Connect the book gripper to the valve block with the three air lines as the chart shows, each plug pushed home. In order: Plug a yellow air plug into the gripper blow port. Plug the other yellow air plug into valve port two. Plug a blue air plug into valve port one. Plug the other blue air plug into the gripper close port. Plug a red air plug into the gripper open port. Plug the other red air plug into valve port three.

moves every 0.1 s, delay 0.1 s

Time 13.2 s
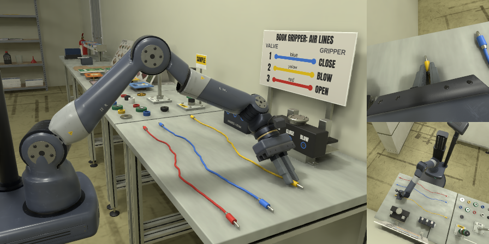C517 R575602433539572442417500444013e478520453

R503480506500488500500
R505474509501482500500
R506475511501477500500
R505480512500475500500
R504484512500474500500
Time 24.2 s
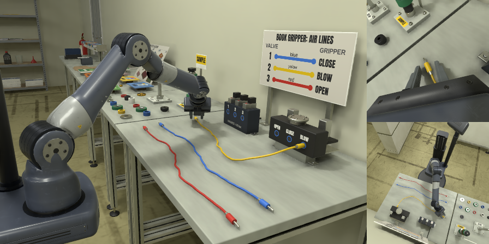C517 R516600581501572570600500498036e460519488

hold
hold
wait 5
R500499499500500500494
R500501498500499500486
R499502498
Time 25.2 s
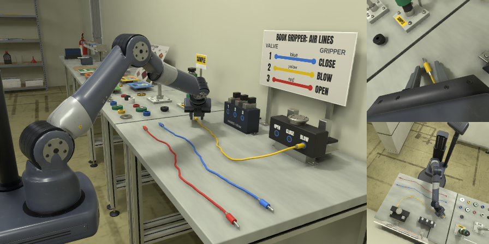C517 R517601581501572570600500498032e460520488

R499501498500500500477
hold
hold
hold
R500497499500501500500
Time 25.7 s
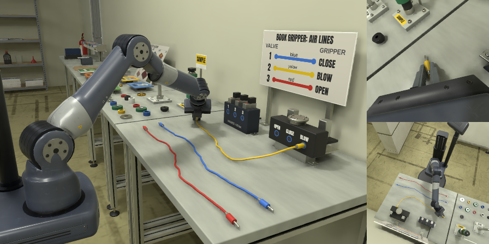C517 R516602581501572570600500499013e461520488

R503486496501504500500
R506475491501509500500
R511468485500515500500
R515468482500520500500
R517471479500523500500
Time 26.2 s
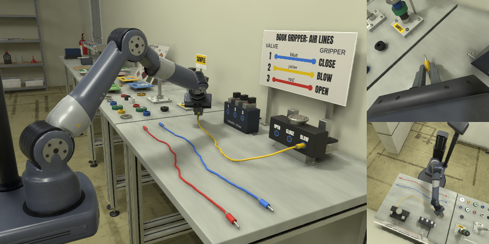C517 R520591576513571569598500482014e455512483

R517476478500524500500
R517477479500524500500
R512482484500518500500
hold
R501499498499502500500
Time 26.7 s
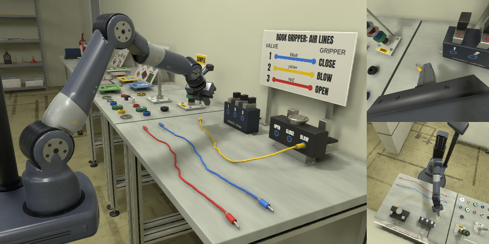C517 R528580567536571560585501448000e450505478

hold
hold
R495504502500495500510
R490509505500490500523
R487513506500487500500
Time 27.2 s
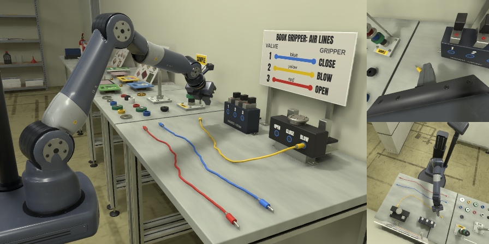C517 R527581568534572560587500450007e450506479

R485514507501485500521
R486514507501486500500
R488512506500488500507
R492507504500491500500
R495504502501494500500
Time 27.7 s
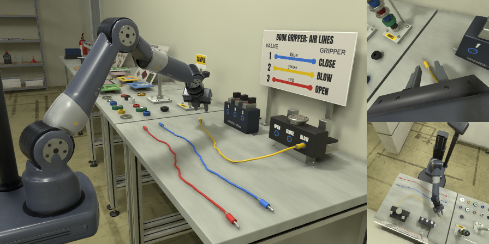C517 R521588572520572567596500471036e453509481

R497502500
R498500499500499500500
hold
hold
R501507506
R503515512
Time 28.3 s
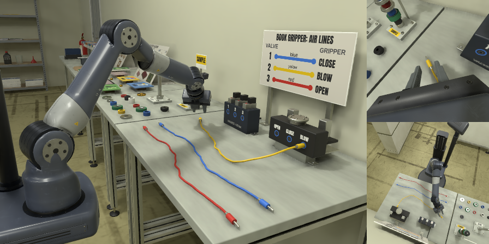C517 R520590572516571568597500476036e454510482

R503518513
R503515510
R502513507
R501511505
R500508503
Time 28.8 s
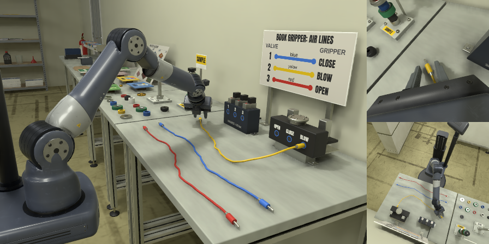C517 R521599579516572568597500476036e458517487

R500505502
R500502501
hold
hold
hold
R499499496500500500494
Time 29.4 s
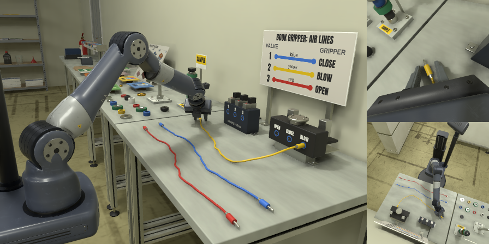C517 R521602580516572568597500476036e458518488

R498499494500500500486
hold
R499500498
hold
hold
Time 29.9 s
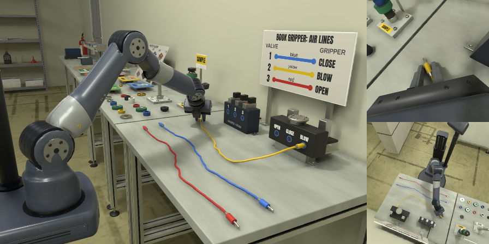C517 R521602579516572568597500476022e458517488

R500499499500500500478
hold
hold
R499500499
hold
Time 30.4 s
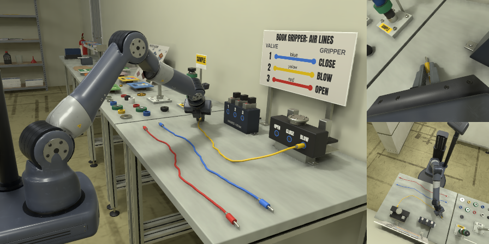C517 R521602579516572568597500476012e458517488

hold
R502488495500503500500
R505475491500508500500
R510466485500514500500
R514464480500519500500
R516466476500523499500
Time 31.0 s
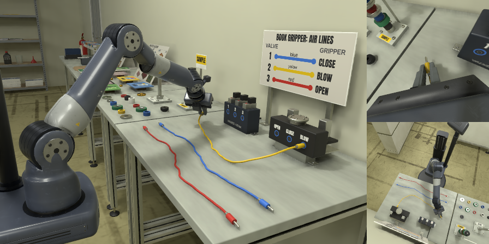C517 R525590573529572564591501458012e453510483

R517469475500524499500
R517474474500524500500
R519478471500524500500
R520487468500522500500
R521494466500521500500
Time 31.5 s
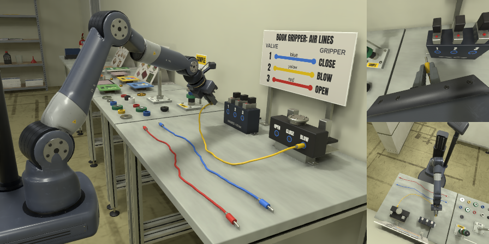C517 R535577558553571545564500424012e447503477

R518498469500518500500
R515498474500515500500
R511499481500511500500
R507499488500507500500
R503499493
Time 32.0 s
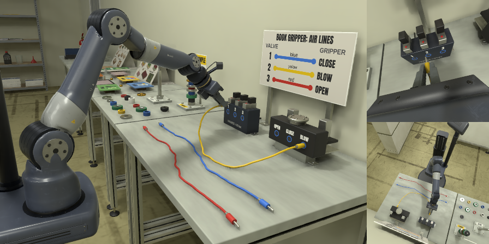C517 R543577546563571531544501410012e447503475

hold
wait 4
R499500500
hold
hold
hold
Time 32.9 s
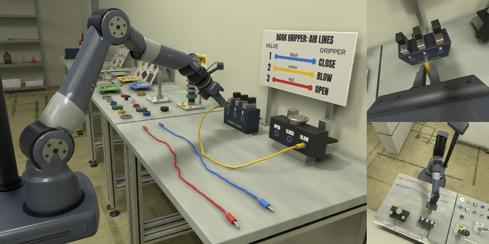C517 R543577546563571531543501410012e447503475

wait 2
R501508501
R502517502500501500500
R502521503
R501519503
R503514502
R504511502
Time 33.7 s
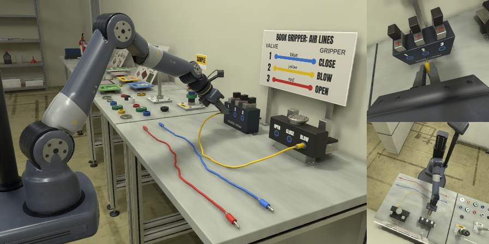C517 R544585547563571530543500409012e450506478

R506506502
R506501502
R504498502
R503498501
R503499501
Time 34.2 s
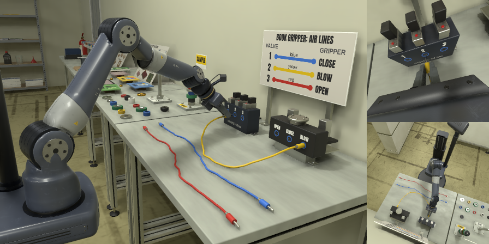C517 R547588549563572530543500410012e453509480

R503499500
R503499500
R502499500
R501499500
hold
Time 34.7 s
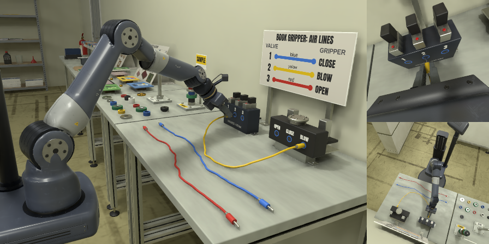C517 R549588550563572530543500409012e454510481

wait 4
R500498499
hold
hold
R501498500
R503498501
R505498501500500499500
R507498502
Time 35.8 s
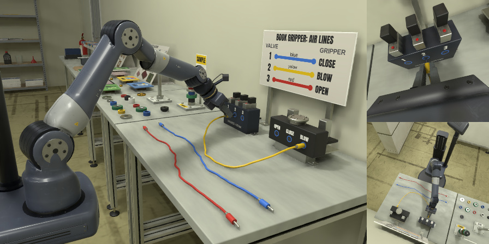C517 R549588550563572530543500409013e455510481

R506499502
R506499502
R506499502
R506499502
R506499502
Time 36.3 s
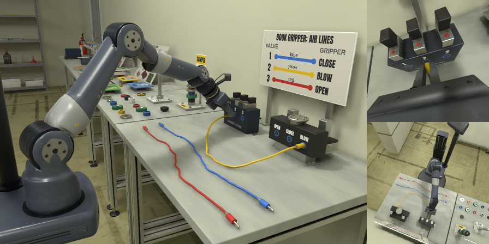C517 R551588551563572529542500409013e456512482

R507499502
R507499503
R506499502
hold
hold
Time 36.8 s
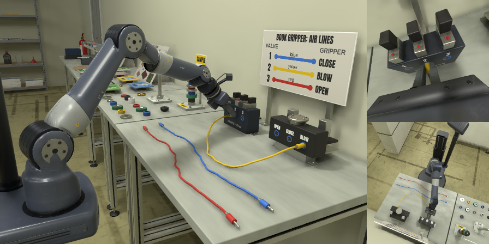C517 R552588552563572529542500409013e457513483

R502499500
R500499499
R499499499
R498499498
hold
R498498498
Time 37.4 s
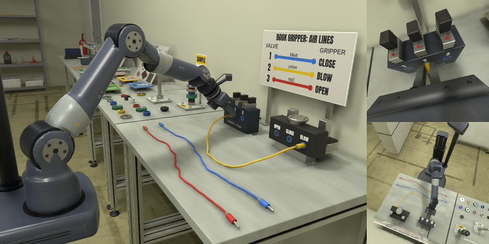C517 R552588551563571530543500410013e457512482

hold
hold
R499499499
hold
hold
hold
R499499499
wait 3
R499499499500500500511
hold
hold
R500499499
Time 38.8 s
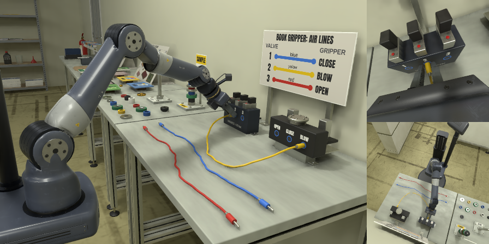C517 R552588552563571529542500409024e457512482

R498496498500500500509
R491485495500498500500
R482475493500494500504
R471475495500487500500
R463482498500480501500
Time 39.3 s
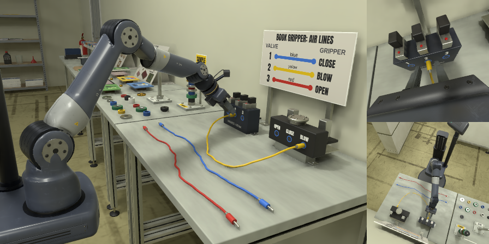C517 R547582550561572533548500412036e451505477

R461490501500476501500
R460497502500474501500
R459500503500474501500
R457499503500474501500
R451499502500474500500
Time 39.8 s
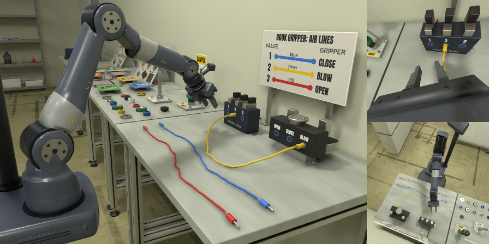C517 R528578551542572554579500439036e444499470

R446500502500473500500
R445504502499473501500
R447508502499474501500
R449515501500475501500
R454519500500476501500
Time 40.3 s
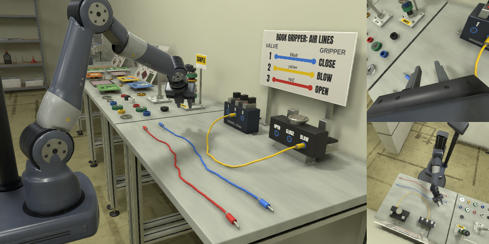C517 R497581553509573568599499487036e437494465

R461519500500479501500
R469516500500483500500
R478511499499488500500
R486506499499492500500
R494502499
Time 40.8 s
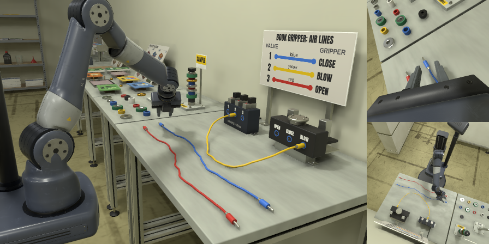C517 R480589553488574566598499518036e438495467

hold
R500500499
hold
R500501500
R499507505500499501500
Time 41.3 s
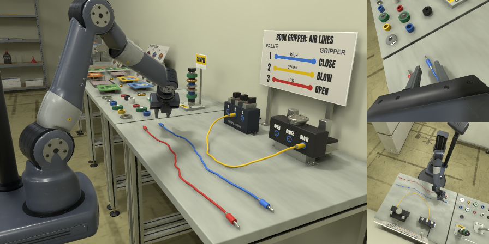C517 R480590553487574566598500520036e438495467

R498514509
R497517510500499500500
R497514508501499499500
R498513506501499500500
R499510504
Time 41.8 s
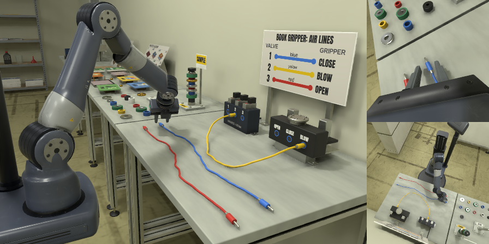C517 R478597558485574566598500522036e441499473

R499508503
R499504501
R500502500
hold
hold
